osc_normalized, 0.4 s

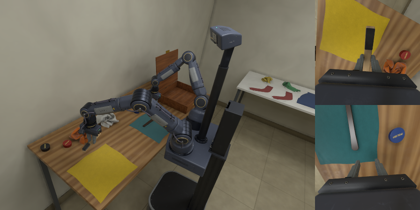R 464 -196 111, 0 -1 -100, 99 -12 0, 45. L 520 452 166, 0 0 -100, 98 20 0, 21. Base. Camera -140 1032 1006, 35 -76 -55, -87 -48 11

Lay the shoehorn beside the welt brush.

[0.190, 0.228, 0.002, 0.005, 0.005, 0.068, 0.18, 0.000, 0.000, 0.000, 0.000, 0.000, 0.000, 0.68, -0.138, -0.083, -0.075]
